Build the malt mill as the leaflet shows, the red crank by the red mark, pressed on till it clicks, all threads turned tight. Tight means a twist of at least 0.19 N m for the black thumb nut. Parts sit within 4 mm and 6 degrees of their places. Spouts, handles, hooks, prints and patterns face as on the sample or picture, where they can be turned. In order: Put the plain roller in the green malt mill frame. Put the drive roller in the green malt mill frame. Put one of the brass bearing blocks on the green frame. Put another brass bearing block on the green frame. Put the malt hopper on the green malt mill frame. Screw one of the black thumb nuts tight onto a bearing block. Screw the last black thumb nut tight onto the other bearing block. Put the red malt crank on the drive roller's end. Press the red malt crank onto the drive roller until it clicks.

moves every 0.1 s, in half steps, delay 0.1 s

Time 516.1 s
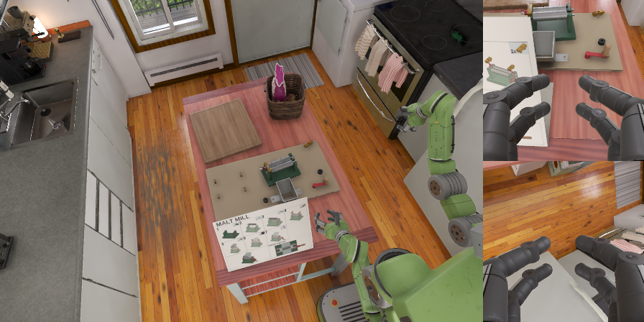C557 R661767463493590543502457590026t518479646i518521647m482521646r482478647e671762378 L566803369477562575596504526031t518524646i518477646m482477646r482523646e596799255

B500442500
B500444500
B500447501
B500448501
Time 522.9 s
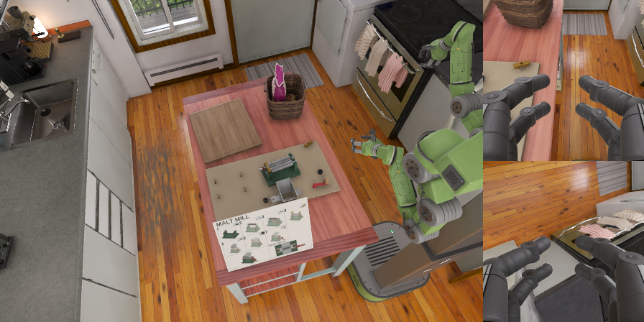C557 R712767558492590543501457590026t518479646i518521647m482521646r482478647e727762474 L618803463476562575596504527031t518524646i518477646m482477646r482523646e653799350

B504500500
hold
B501500500
hold
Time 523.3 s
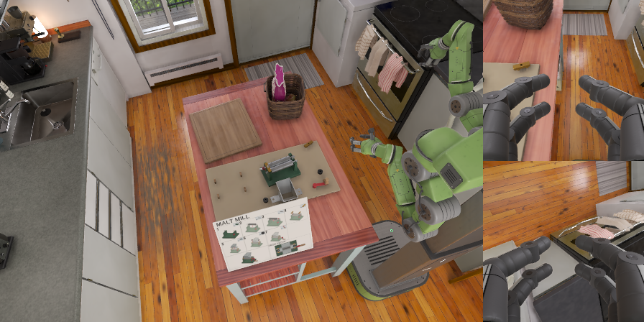C557 R711767559492590543501457590026t518479646i518521647m482521646r482478647e726762475 L618803464476562574596504527031t518524646i518477646m482477646r482523647e653799351

hold
hold
hold
hold
hold
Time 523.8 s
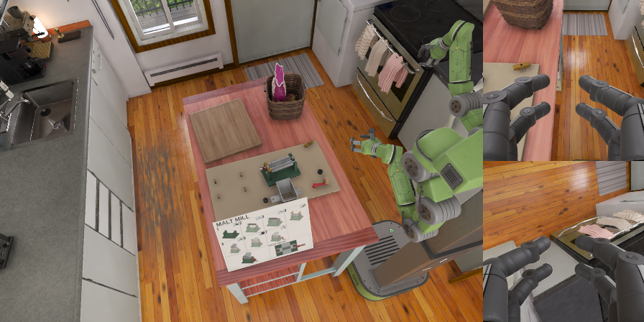C557 R711767559492590543501457590026t518479646i518521647m482521646r482478647e726762475 L618803464476562575596504527031t518524646i518477646m482477646r482523646e653799352

hold
hold
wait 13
Le497510507
hold
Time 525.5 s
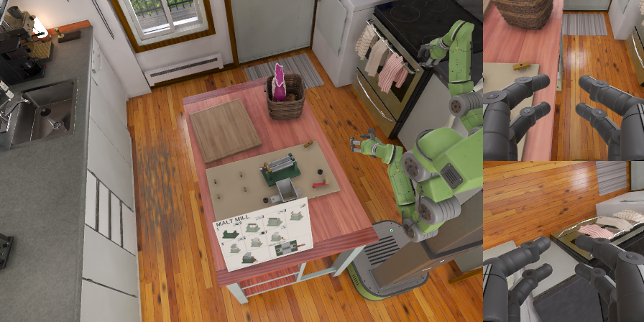C557 R712767559492590543501457590026t518479646i518521647m482521646r482478647e726762475 L618803464476562575596504527031t518524646i518477646m482477646r482523646e653799352

L498500500498502500500
L489506508492506503500
L477518520483514509500
L500500498500500500500
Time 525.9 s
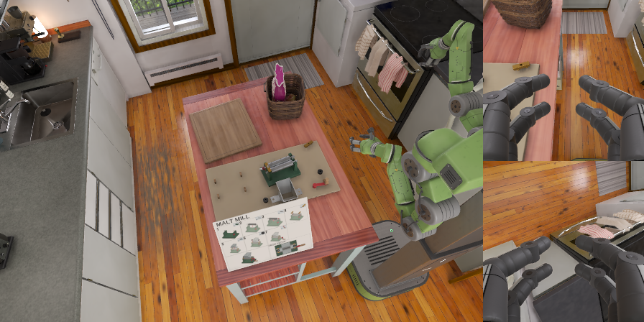C557 R712767559492590543501457590026t518479646i518521647m482521646r482478647e726762476 L616804465477565573597507524031t518524646i518477646m482477646r482523646e652802358

hold
hold
hold
hold
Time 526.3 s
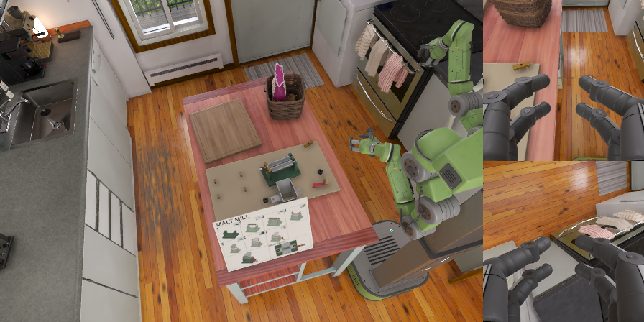C557 R712767559492590543501457590026t518479646i518521647m482521646r482478647e726762475 L617804465477564573597506525031t518524646i518477646m482477647r482523647e653801355

L500500502
L497502515496500499500
L493508530489500496500
L486516555479500494500
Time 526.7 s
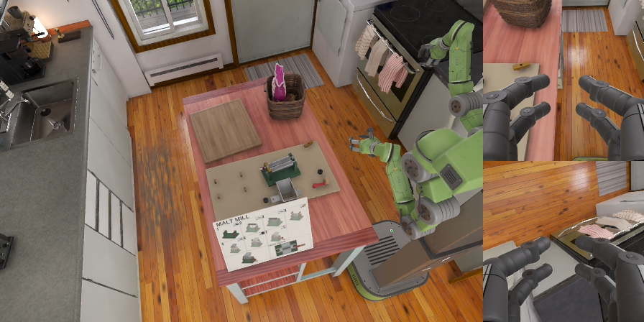C557 R712767559492590543501457590026t518479646i518521647m482521646r482478647e726762476 L617804466477565573597506525031t518524646i518477647m482477647r482523647e652801357

L478522581470500491500
L473526598464502492500
L469528599462504493500
L462532582462514495500
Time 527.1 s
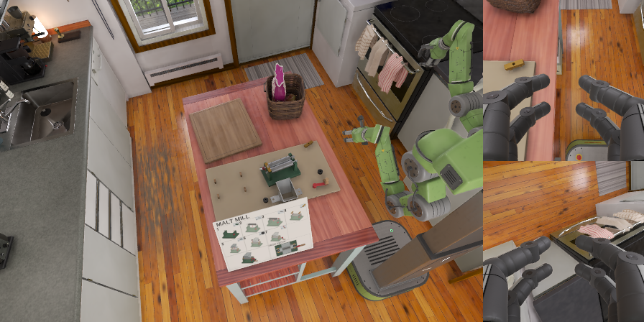C557 R711767559492590543501457590026t518479646i518521647m482521646r482478647e726762475 L612810484482581556597506523031t518524646i518477647m482477647r482523647e640801392

L452534560467526498500
L441538535472540503500e456484581
L432542516475550507500
L426546507475556507500
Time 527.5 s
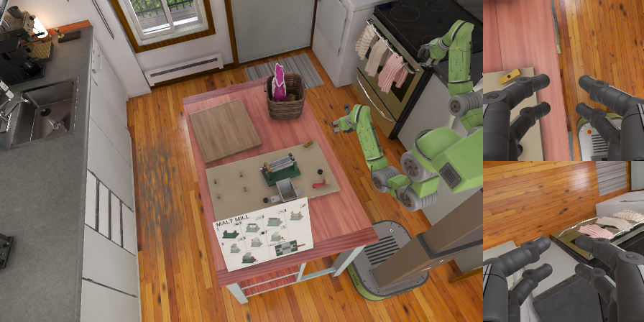C557 R712768559492590543501457590026t518479646i518521647m482521646r482478647e726763475 L603817495491591539600508504031t518524646i518477647m482477647r482523647e634797407

L426546507477558506500
L426546509477558506500
L428546509477558506500
R502498498 L428546509477558508500
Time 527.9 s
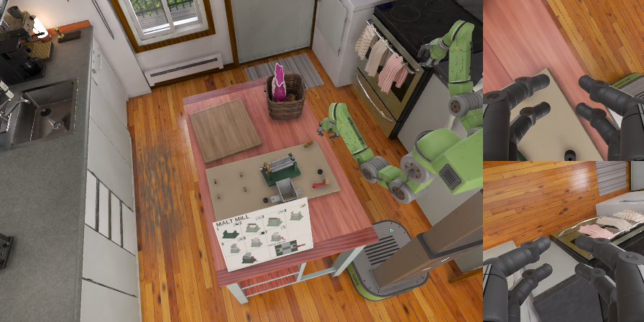C557 R711767559492590543501457590026t518479646i518521647m482521646r482478647e726763475 L586828497501598522590509457031t518524646i518477647m482477647r482523647e620792422

L430544509477556508500
L438538507479550508500
L448532503483544507500
L466522502489530506500
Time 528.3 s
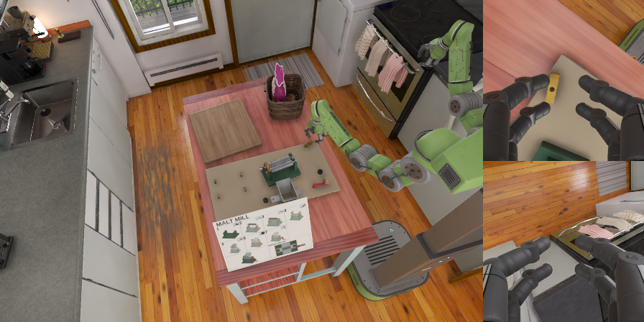C557 R711767559492590543501457590026t518479646i518521647m482521646r482478647e726762475 L572837499502600504566502425031t518524646i518477647m482477647r482523647e611787433

L480512502495518505500
L492504499498508502500
hold
hold
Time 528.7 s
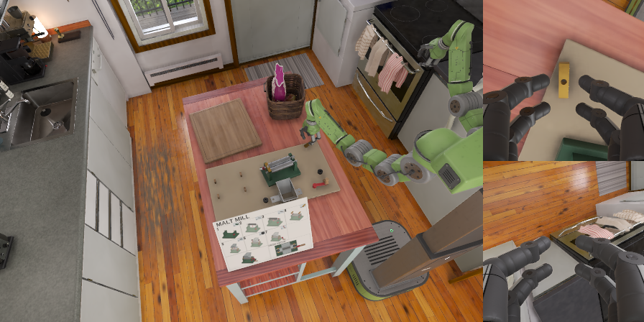C557 R711767559492590543501457590026t518479646i518521647m482521646r482478647e726762475 L567840500501600500557500418031t518524646i518477647m482477647r482523647e610786435

hold
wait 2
L504498499
hold
hold
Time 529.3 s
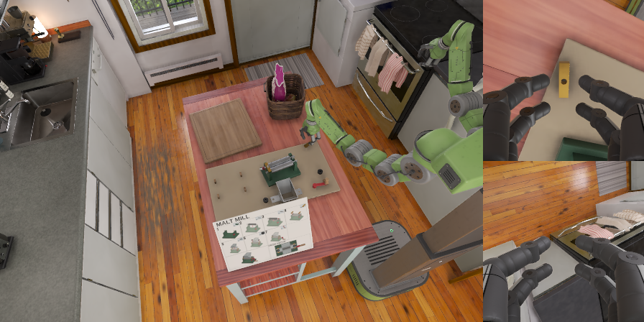C557 R711767559492590543501457590026t518479646i518521647m482521646r482478647e726762475 L567840500500600500557500418031t518524646i518477647m482477647r482523647e610786435

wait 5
L501496496500500502500
hold
hold
hold
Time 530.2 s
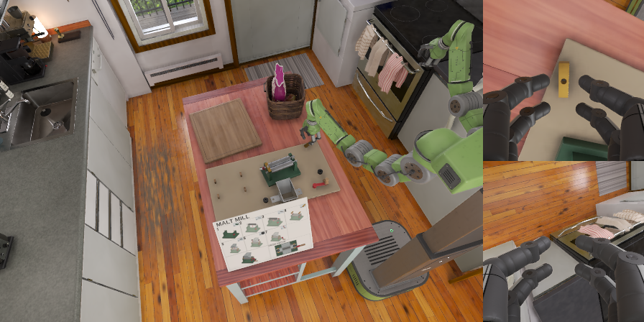C557 R711767559492590543501457590026t518479646i518521647m482521646r482478647e726762475 L567840499500600500557500418031t518524646i518477647m482477647r482523647e610786435

hold
L502508498
L502518498
L502528498498500500500
L502532498
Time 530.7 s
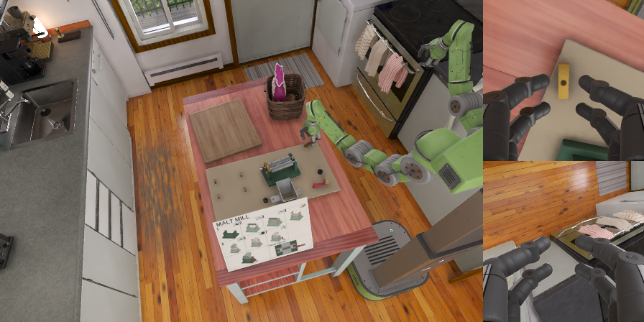C557 R711767559492590543501457590026t518479646i518521647m482521646r482478647e726762475 L567842499500600500557500418031t518524646i518477647m482477647r482523647e610787435

L504530497
L504526497
L502520498
L502516498
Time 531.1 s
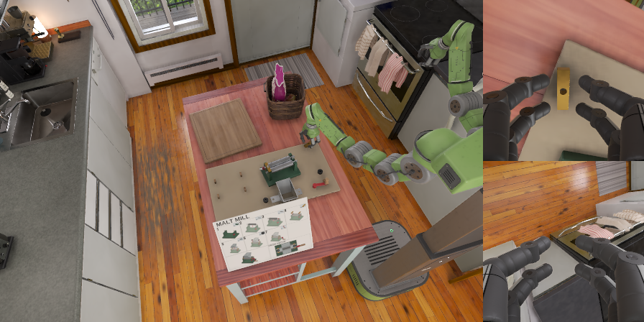C557 R711767559492590543501457590026t518479646i518521647m482521646r482478647e726762475 L568848499500600499557499418031t518524646i518477647m482477647r482523647e610788435

L502510498
hold
L502500498
hold
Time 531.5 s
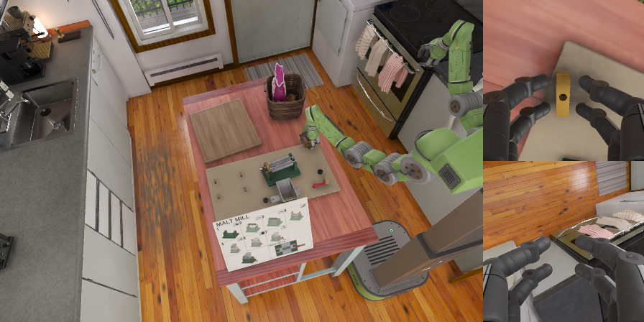C557 R711767559492590543501457590026t518479646i518521647m482521646r482478647e726762475 L568851499500600499557500418031t518524646i518477647m482477647r482523647e610789435

L502498498
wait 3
L502498498502498500500t500495500i500505500m500505500r500495500
L500498498
Lt500495500i500505500m500505500r500495500
Lt500495500i500505500m500505500r500495500
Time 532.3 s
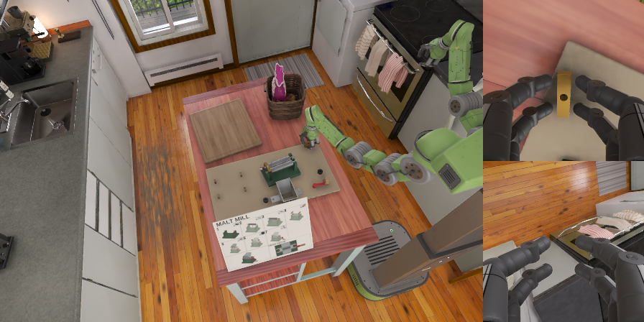C557 R711767559492590543501457590026t518479646i518521647m482521646r482478647e726762475 L567851500500600500558500418022t518519646i518481647m482481647r482519647e610789434

Lt500496500i500505500m500505500r500495500
Lt500495500i500505500m500505500r500495500
Lt500496500i500505500m500505500r500495500
Lt500499500i500501500m500501500r500499500
Lt500494497i500510496m500510496r500490496
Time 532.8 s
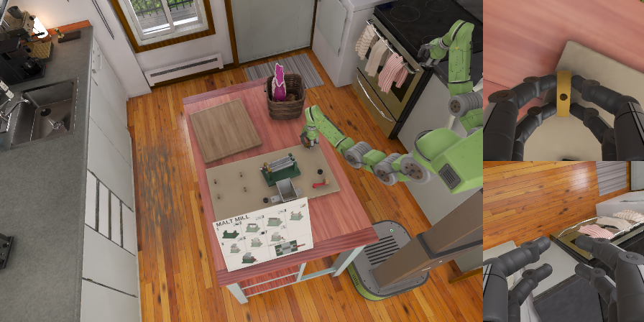C557 R711767559492590543501457590026t518479646i518521647m482521646r482478647e726762475 L567851499500600500558500418013t518514647i518485647m482486647r482514647e610789434

Lt500488494i500519491m500519491r500481491
Lt500484492i500525487m500525487r500475487
L502494498m500524488
L502484498
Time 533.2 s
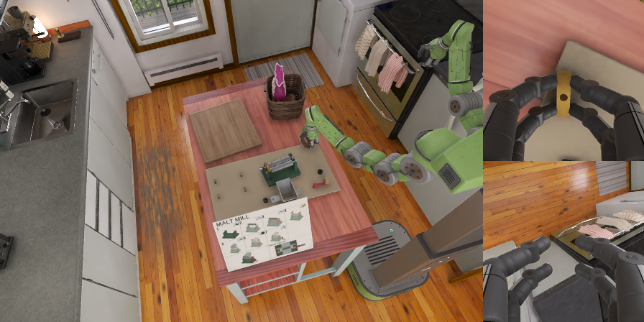C557 R711767559492590543501457590026t518479646i518521647m482521646r482478647e726762475 L567851499500600500557500418010t518513646i518487646m482487646r482513646e610789434

L502468498i500523489m500523489r500477489
L502444498
L501422496500498498500
L498414490500492498500
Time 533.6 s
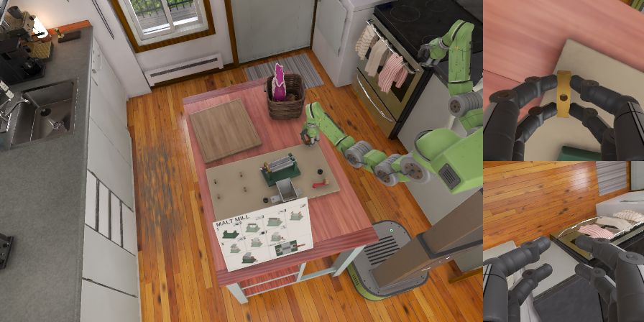C557 R711767559492590543501457590026t518479646i518521647m482521646r482478647e726762475 L567841499500600500558500418010t518513646i518487646m482487646r482513646e610786435

L492418481500484500500
L487428472500476500500
L479438463500468498500
L473452452500458498500
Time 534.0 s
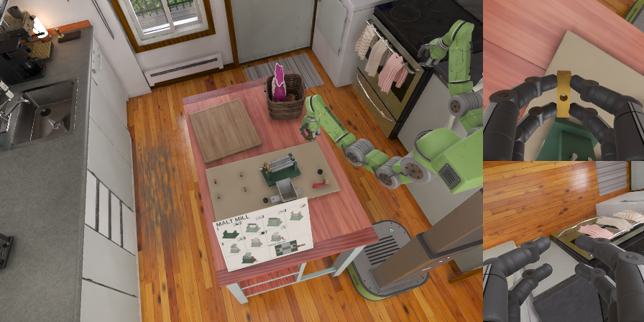C557 R711767559492590543501457590026t518479646i518521647m482521646r482478647e726762475 L565827495500600501568501427010t518513646i518487646m482487646r482513646e609782433

L467464443498450500500
L464474437498444500500
Re498498502 L461480432500440500500e486498470
L460484428500436500500e484498468
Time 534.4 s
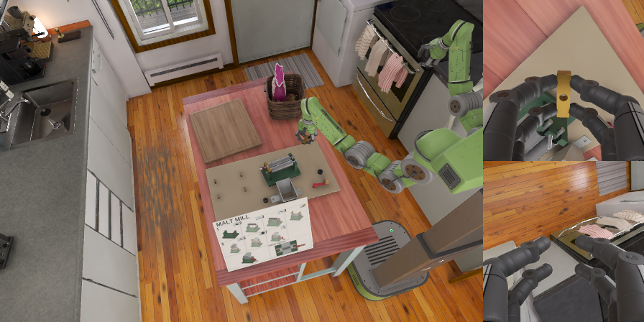C557 R711767559492590543501457590026t518479646i518521647m482521646r482478647e726762475 L557820482500600501592500462010t518513646i518487646m482487646r482513646e606778426

L458484428500434500500
L458484428500436500500
L461488430498438498500
L466486437498442500500
